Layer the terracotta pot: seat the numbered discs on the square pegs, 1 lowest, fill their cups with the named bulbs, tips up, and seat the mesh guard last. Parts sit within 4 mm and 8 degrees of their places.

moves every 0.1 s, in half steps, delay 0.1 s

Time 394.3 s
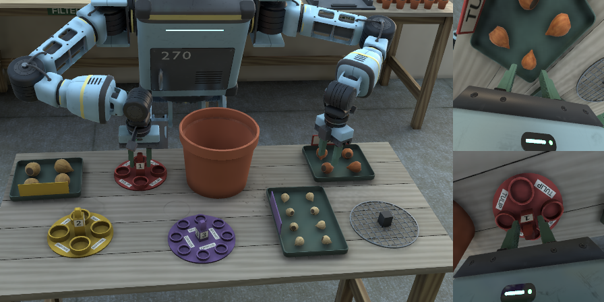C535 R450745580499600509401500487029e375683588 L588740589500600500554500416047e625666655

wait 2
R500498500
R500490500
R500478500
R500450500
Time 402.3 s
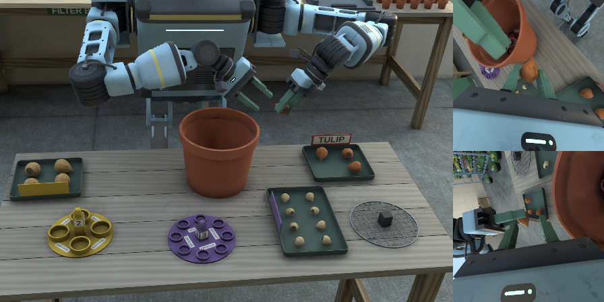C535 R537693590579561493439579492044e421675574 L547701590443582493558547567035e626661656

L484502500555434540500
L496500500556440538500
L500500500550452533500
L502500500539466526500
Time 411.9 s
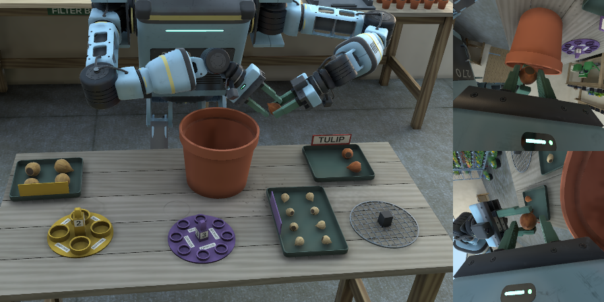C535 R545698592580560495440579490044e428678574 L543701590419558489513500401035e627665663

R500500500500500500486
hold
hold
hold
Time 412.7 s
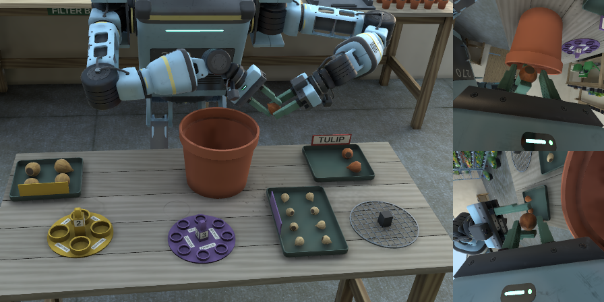C535 R545699592580560495440579490033e428678574 L543701590419558489513500401047e627665663

R498498500 L502500500
R492494499 L510494501
R484492498 L523488504
R467490495502502504500 L549482505500500496500
R453490491509506507500 L575482504499502490500
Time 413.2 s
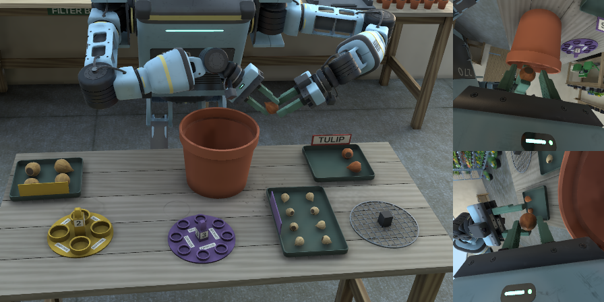C535 R542697592580560495440579490033e426677574 L546699591419558489513500401047e627664665

R440494482522518518500 L595492504497506476500
R433498477533530531500 L609510504496510462500
R431500477538542540500 L617542504495514450500
R429500477541550544500 L621572503496516442500
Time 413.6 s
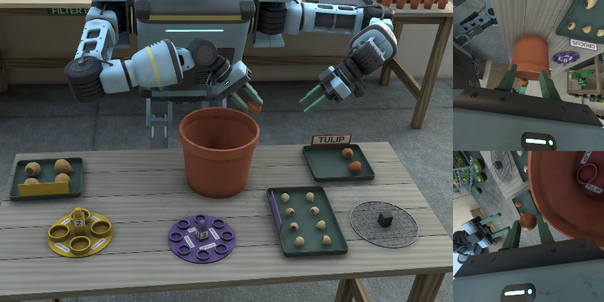C535 R529696588567574495428567515033e419673573 L568699592433574491507495400047e627662671

R429504477539558546500 L623600503498518440500
R429514475535562549500e506454497 L623618503500520440500
R429540475529564549500 L623624505502520439500
R429568477521566548500 L615616504502520443500
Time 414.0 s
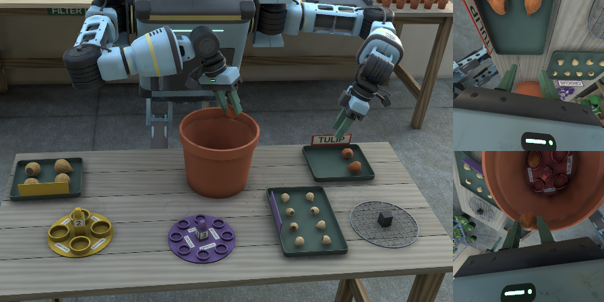C535 R511701582531595496431525568033e419662572 L598724592474597497489494401047e627664670

R429596477513568549500 L593594502503516453500
R431612477509566547500 L564566501503512468500e500504484
R442616480502560542500 L534536500502508482500
R454610485498550536500 L514512501
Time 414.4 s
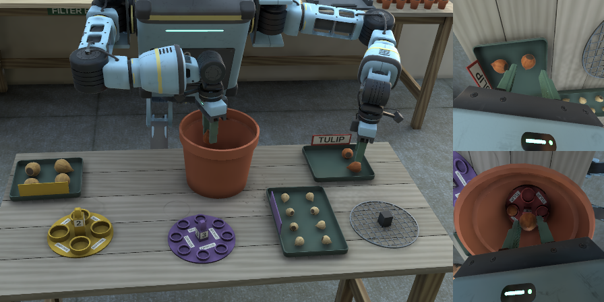C535 R497724577495600497468501595033e423667573 L613739593499600500478500402047e627665667

R473588491497534525500 L502506502500500496500
R489560495497518512500
R498532500
R500510500
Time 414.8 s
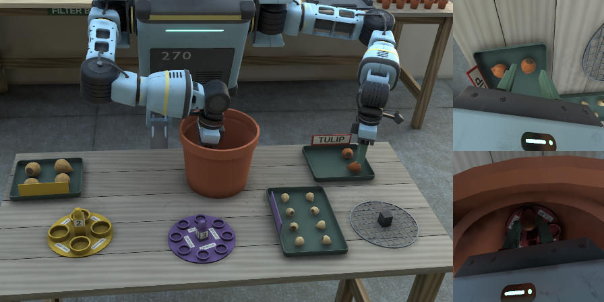C535 R493738575482598498485500599033e426674574 L613740593500600500478500402047e627666667

hold
hold
R502502500 L500504500
R502506500 L500510500
R504516500500500502500 L500524500
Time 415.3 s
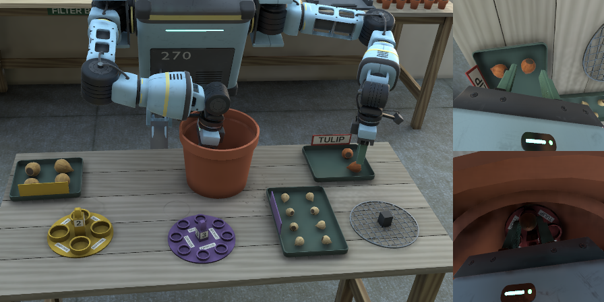C535 R493739575483598497484500599033e426674574 L613741593500600500478500402047e627666667

R504524498 L500536500
R504526500500500502500 L500542498
R500524500 L500540500
R500518500 L500526500
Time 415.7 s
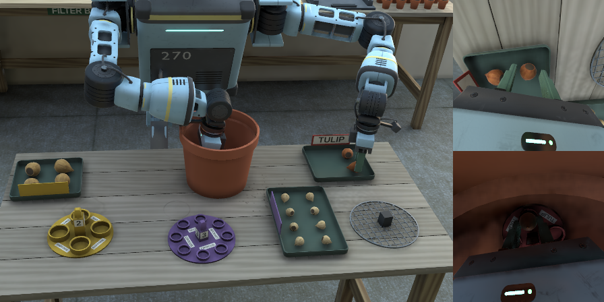C535 R494743575481598498484499599033e428676574 L613748593500600500478500402047e627667665

R500510500 L500514500
hold
R500502500500500500506 L500502500500500500486
R500500500
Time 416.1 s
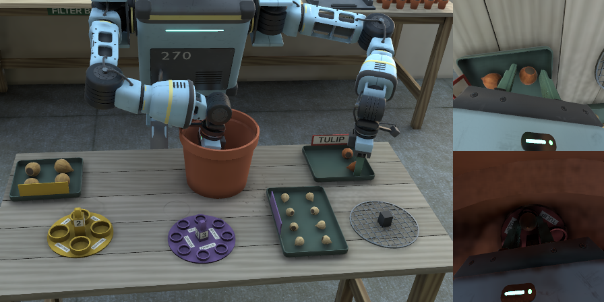C535 R494745575481598498484499599039e428678575 L613751593500600500478500402040e627668664

hold
hold
R500498500 L500498500
R500492500 L498492500500500502497
R500480500 L494480501
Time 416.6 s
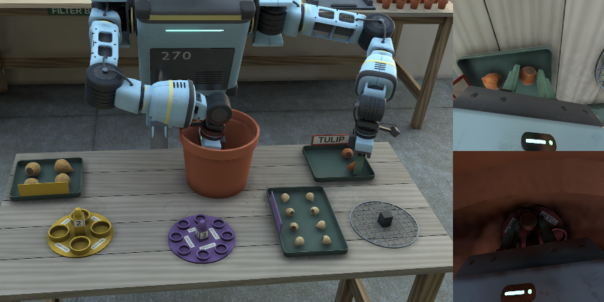C535 R494745575481598498484499599039e428677574 L613750593500600500478500402035e627668664

R500452500 L478452498499498508500
R502422502502504498500 L453422497498494518500
R513398505501514490500 L421396498497488530500
R525382509502526482500 L395382497496484541500
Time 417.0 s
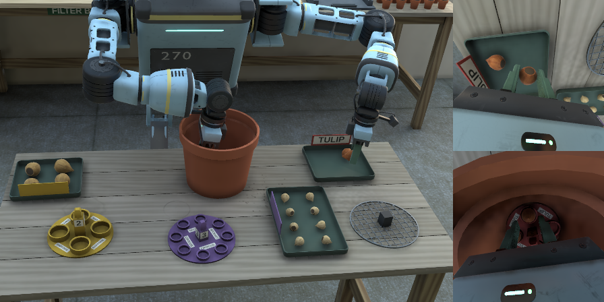C535 R494732575483599499487499599039e427673574 L606738592490600499482497402035e627666667

R544378517507542471500 L383378496499484546500
R559380522512558463500 L379380495499484548500
R565388523520566460500e492472499 L375392493501484550500
R569400525526568459500 L375410493504484552500
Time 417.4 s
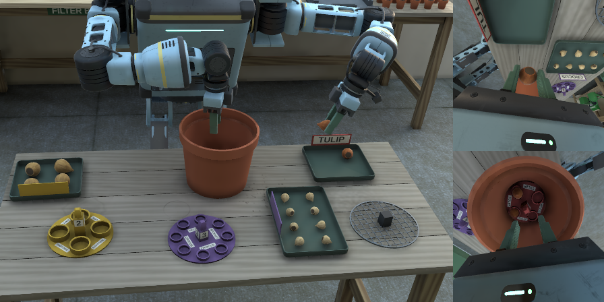C535 R505706579508599506522492597039e425664573 L581712592458591494496492400035e627663669

R571430527530568461500 L375442493504484552500
R569460527536566464505 L379472495503486550500
R569484525543562465500 L391490496505488546500
R569496523547560467500 L409496496506490538500e500506482
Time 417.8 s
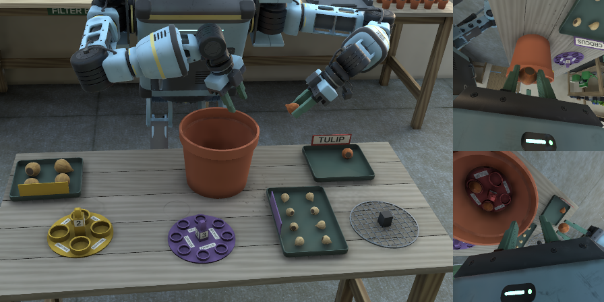C535 R522692586546587519561454565044e423667573 L551701591427567490510497401035e627664665

R567502523551556468500 L441500496505494526500
R563502523553550470500 L470500497501496514500
R548502517544536477500
R531502511533524484500 L498502500500500502500
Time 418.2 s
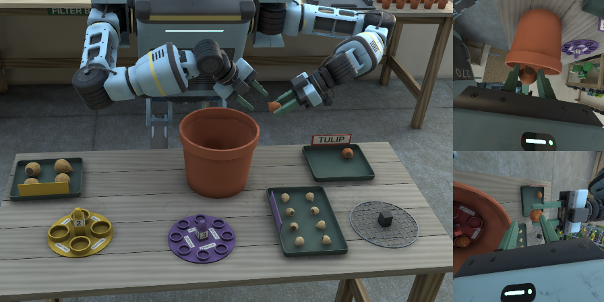C535 R534692590569568526564426522044e423678574 L543701590420558489514500401035e627664663

R515500506517514492500
hold
hold
R500500500500500500500
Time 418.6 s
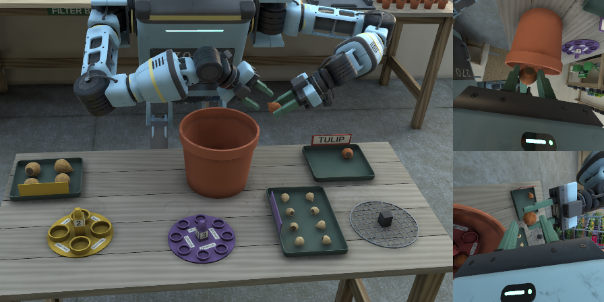C535 R537692591575561527561421508044e423684575 L543701590419558489514500401035e627665663

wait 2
R504502498
R508506497500498498500
R518514496
R528520495498500498500
R530522499
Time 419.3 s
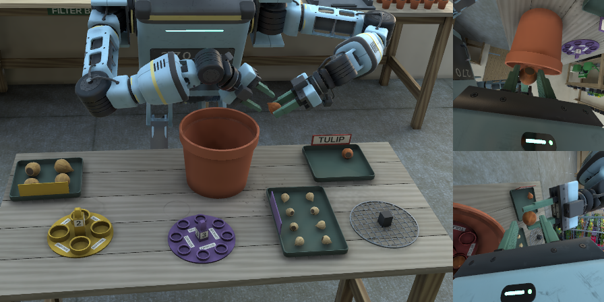C535 R540694590575560528560421509044e426685576 L543701590419558489514500401035e627665663

R528522503
R519516504
R510508501
hold
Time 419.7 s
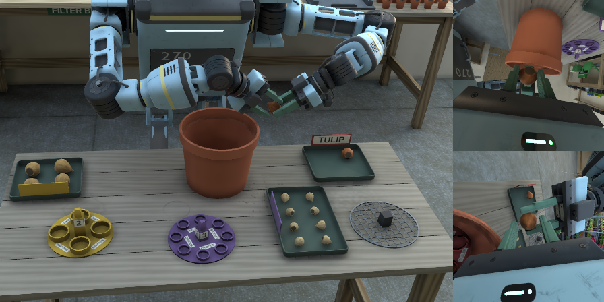C535 R545698591575560527560421509044e430687577 L543701590419558489514500401035e627665663

R500500500500500500486
hold
hold
hold
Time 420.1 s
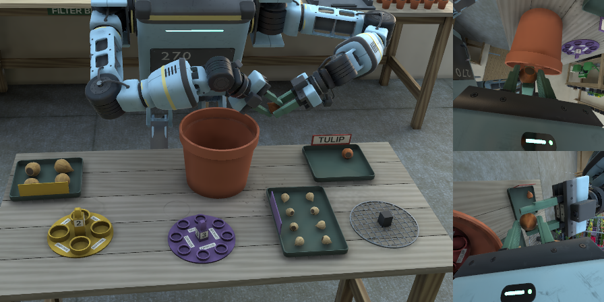C535 R545698591575560527560421509033e430687577 L543701590419558489514500401035e627665663

L500500500500500500512
hold
hold
hold
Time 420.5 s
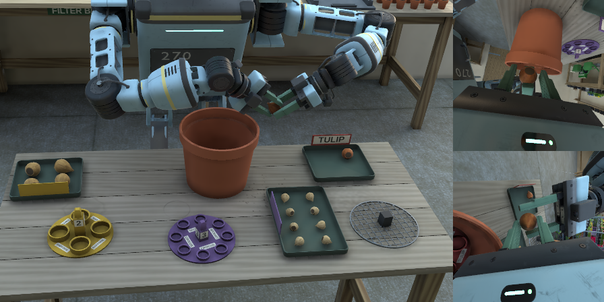C535 R545698591575560527560421509033e430687577 L543701590419558489514500401047e627665663

L502498500
R494496497 L508494501
R483492496 L521488504
R463490496500500504500 L543482509504498498500
R447490498499500510500 L564480515509494493500
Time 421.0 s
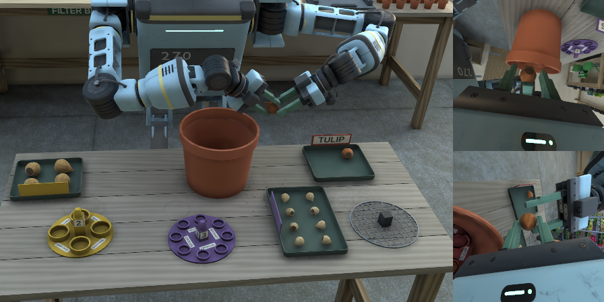C535 R541697590574561527561421509033e427686576 L548698591420559489514501401047e627664667

R432494499497498526500 L579486522523482486500
R424500500495498543500 L587496527538470476500
R420510503492498557500 L592508528547458467500
R418524503491498567500 L594522528550450460500
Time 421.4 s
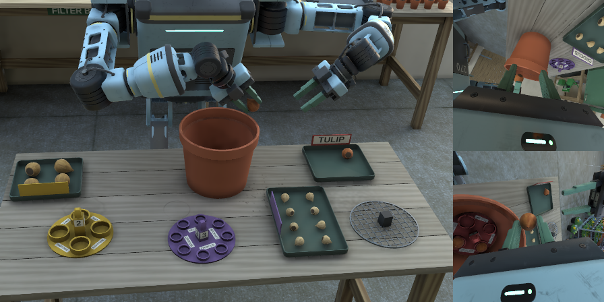C535 R525697590554581525581443513033e422675573 L567697597433574490537521409047e627661676

R418554503491498569500 L598552530550444458500
R422584502491498567500 L598582530544440457500
R434608499492498557500 L596606530538436456500
R450618499493500545500 L596618528532434456500
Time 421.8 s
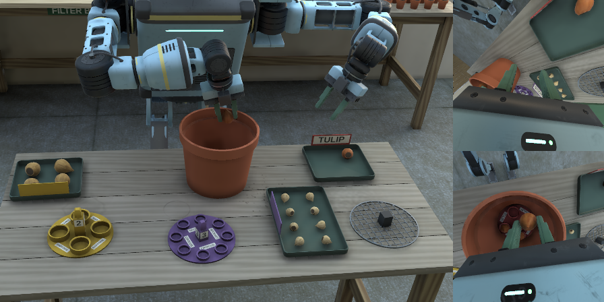C535 R508714590510598519598487516033e427669573 L588713603465593495579527445047e627661681

R470614499497500526500 L592618528526434457500
R486602499499500510500 L587610527518438458500
R496574500498500502500 L565584521511452467500
R500544500 L542554514506468477500
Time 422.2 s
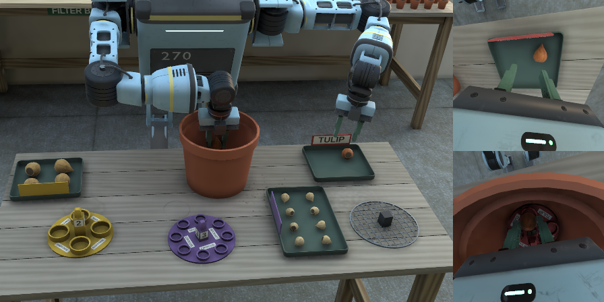C535 R504735590497598517599500516033e429678574 L606736609494600500599506488047e627662682

R502518500 L521528506501484488500
R500506500 L506510501
hold
hold
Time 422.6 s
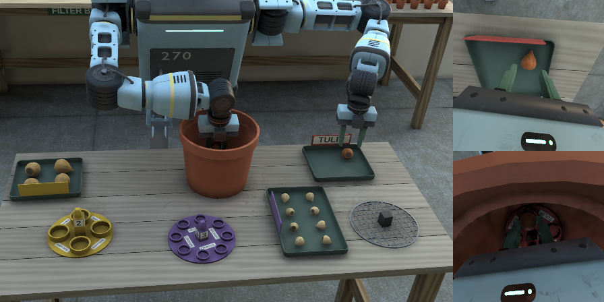C535 R504738590498599517599500516033e429679575 L609740610500600500600500496047e627662682

hold
R500502500 L500504500
R500506498502500500500 L500510500
R500514498 L500524500
R500524496504500500500 L500536500
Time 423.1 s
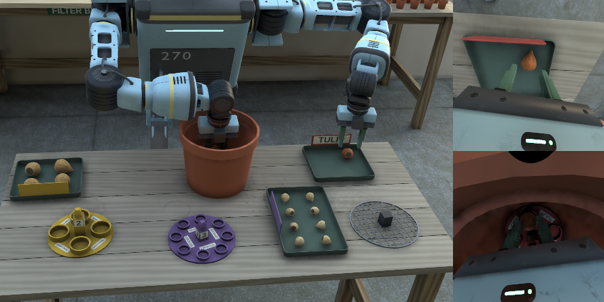C535 R504740590498598518599499516033e429680575 L609742609500600500600500495047e627662681

R500528498 L500542500
R500526500 L500538500
R500518500 L500528500
R500510500 L500514500
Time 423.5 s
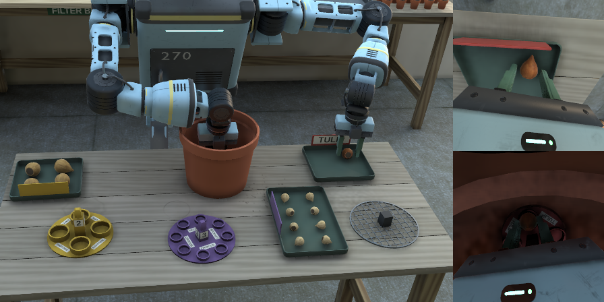C535 R504745590498598519599499516033e429682576 L609750609500600500600500495047e627664679

L500506500
R500500500500500500506 L500502500500500500486
hold
hold
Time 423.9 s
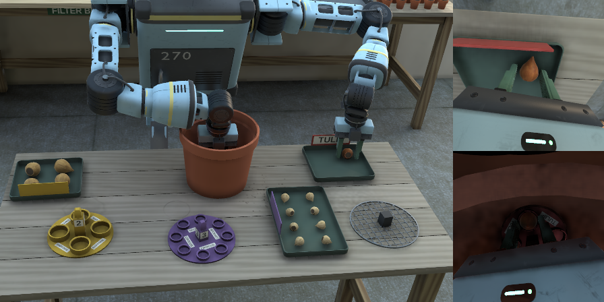C535 R504745590498598519599499516039e429683576 L609751609500600500600500495035e627664678

hold
L500498500
R500492500 L500492500500500500497
R500480500 L496480498500496502500
R500452500 L479450494501484508500
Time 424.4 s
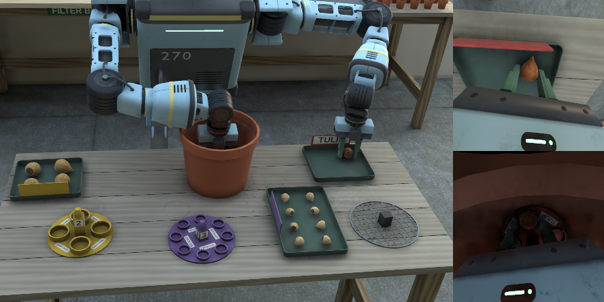C535 R504744590498598519599499516039e429682575 L608750609499600500600501496035e627664679

R500422500 L461422488500470516500
R506396499502500496500 L436398481501452526500
R514384501503500490500 L413384475504436538500
R534380502505500473500 L403378472511428543500
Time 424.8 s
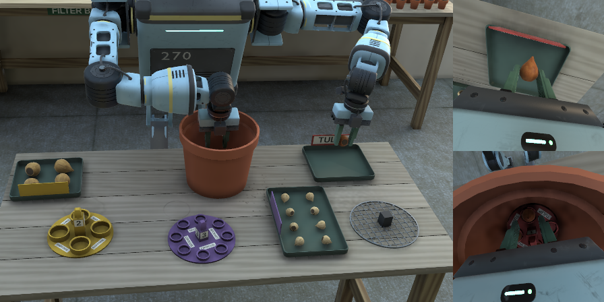C535 R505725589500598519599497516039e428672574 L598731606485599498596515524035e627661681

R557380502509500457505 L398380471517426546500
R572382500514500444500 L396392469523428548500
R585390501515500436500 L396410469529430549500
R587418501515500434500 L398444469535432549500
